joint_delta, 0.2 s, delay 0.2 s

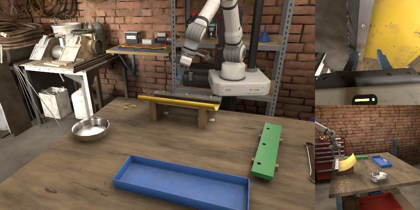R joints 31 22 99 -22 49 76, 514 -345 156, 2 -35 -94, 100 -4 4, 46. Torso joints 421. Base. Camera 1567 -335 529, -90 -9 -43, -8 100 -4

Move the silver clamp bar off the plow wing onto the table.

R435524506419573744500
